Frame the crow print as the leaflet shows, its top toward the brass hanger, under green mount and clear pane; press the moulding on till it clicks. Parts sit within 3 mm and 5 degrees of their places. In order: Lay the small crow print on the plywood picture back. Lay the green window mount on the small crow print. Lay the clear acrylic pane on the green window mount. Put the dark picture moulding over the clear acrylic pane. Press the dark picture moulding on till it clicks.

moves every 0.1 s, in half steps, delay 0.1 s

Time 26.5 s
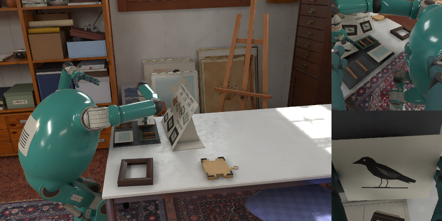C522 R456701710500600500493500600126t500416640i512582642m488582642e481651638 L370636713568533434433491426126t500575645i512426647m488426647e304686749

R503488394500546502500
R505494380498554502500
R506496374498558502500e542500392
R510496372500560502500
R514496371500560502500
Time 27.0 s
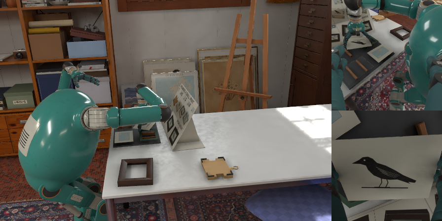C522 R458698680500600501539499592126t500416640i512582642m488582642e492651611 L370636713568533434433491426126t500575645i512426647m488426647e304687749

R518496371498560502500
R523496376498562502500
R531498377498564502500
R539498378498566502500
R549498381500566502500e456442346
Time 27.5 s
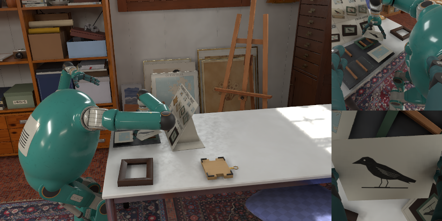C522 R465697646500600500583499556126t500416640i512582642m488582642e492646573 L370636713568533434433491426126t500575645i512426647m488426647e304687749

R557498385500566502500e437428352
R564500390500568502500
R571500397498566500500
R583500402498566500500
R590502407500566500500
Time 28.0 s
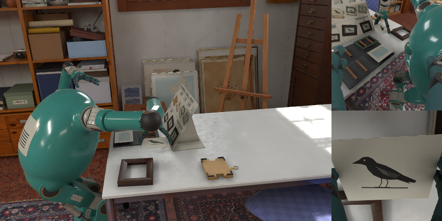C522 R482697617500600500600500496126t500416640i512582642m488582642e473626542 L370636713568533434433491426126t500575645i512426647m488426647e304687749

R596502416500566498500
R601502420498564498500
R606504427500562500500
R610504433500562500500
R611504440498560498500
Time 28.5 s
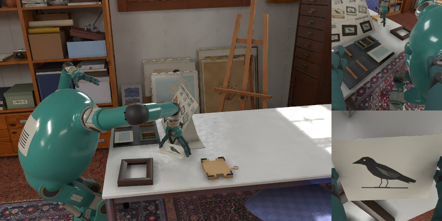C522 R509698596499600500580501440126t500416640i512582642m488582642e467620538 L370636713568533434433491426126t500575645i512426647m488426647e304686749

R613506442498558498500
R616506446500558498500
R616506450500558500500
R609508457498552500500
R598512464498546498500e547550549
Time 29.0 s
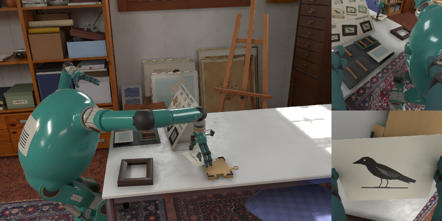C522 R540699581499600501536501407126t500416640i512582642m488582642e477633545 L370636713568533434433491426126t500575645i512426647m488426647e304686749

R575516474498536498500
R554514484498524498500
R529514491498512498500
R512510499
R502506500498502498500
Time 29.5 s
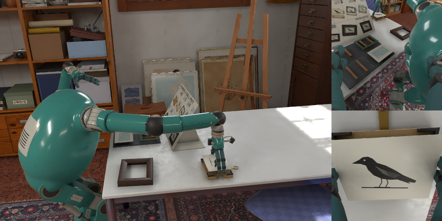C522 R555703575500600500512500401126t500416640i512582642m488582642e484640553 L370636713568534434433491426126t500575645i512426647m488426647e304686749

hold
R500500500500500500500
hold
hold
R500500502i500505497m500496502
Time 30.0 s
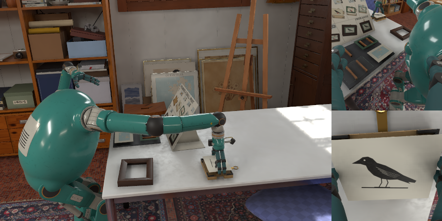C522 R555703575500600500512500401126t500416640i512582642m488582642e484640553 L370636713568534434433491426126t500575645i512426647m488426647e304686749

hold
Rt500506503i500505497
Ri500505497
Rt500504502i500505497m500494503
Ri500505497
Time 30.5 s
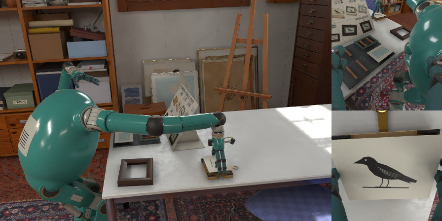C522 R555703575500600500512500401126t500418641i512588638m488583641e484640553 L370636713568533434433491426126t500575645i512426647m488426647e304686749

Ri500505497
Ri500505497
hold
hold
R500504500
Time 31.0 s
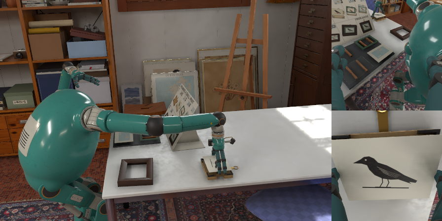C522 R555703576500600500512500401126t500417641i512595634m488583641e484640553 L370636713568533434433491426126t500575645i512426647m488426647e304686749

R498508502502498502500
R498514504
R498518502500498502500
R500518502500500502500
R500516500
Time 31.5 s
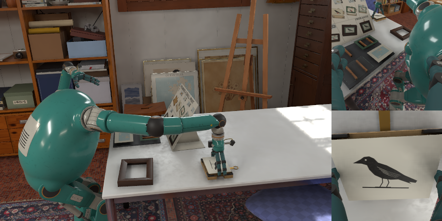C522 R555707576498600500513500401126t500417641i512595634m488583641e484642554 L370636713568533434433491426126t500575645i512426647m488426647e304686749

R500512500
R500508500
R500504500
hold
hold
